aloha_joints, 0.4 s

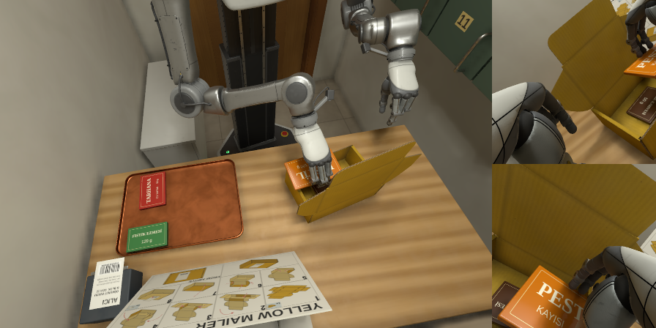R joints 17 13 -53 109 -10 -87 63, 519 -15 141, 1 8 -100, 100 -5 1, 78, tips 10 -2 135, 25 91 136, 6 94 135, -11 86 132. L joints -13 25 -20 136 9 -66 14, 452 242 186, 19 -6 -98, -94 28 -20, 27, tips 14 -21 134, 16 -81 136, 6 -46 80, -11 -44 71. Torso joints 869. Base. Camera 807 -281 751, -52 11 -85, 32 94 -7
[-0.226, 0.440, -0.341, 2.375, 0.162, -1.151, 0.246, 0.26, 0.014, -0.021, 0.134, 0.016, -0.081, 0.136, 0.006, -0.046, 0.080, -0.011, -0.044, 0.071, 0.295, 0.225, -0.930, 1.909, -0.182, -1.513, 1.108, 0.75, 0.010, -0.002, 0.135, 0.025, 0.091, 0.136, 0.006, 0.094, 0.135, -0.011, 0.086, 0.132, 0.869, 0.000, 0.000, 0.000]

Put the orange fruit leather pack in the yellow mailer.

[-0.228, 0.440, -0.341, 2.377, 0.161, -1.150, 0.246, 0.26, 0.014, -0.021, 0.134, 0.016, -0.081, 0.136, 0.006, -0.047, 0.080, -0.011, -0.044, 0.071, 0.412, 0.171, -1.025, 1.719, -0.124, -1.400, 1.168, 0.61, 0.010, 0.016, 0.136, 0.024, 0.080, 0.135, 0.006, 0.086, 0.134, -0.011, 0.086, 0.132, 0.869, 0.000, 0.000, 0.000]
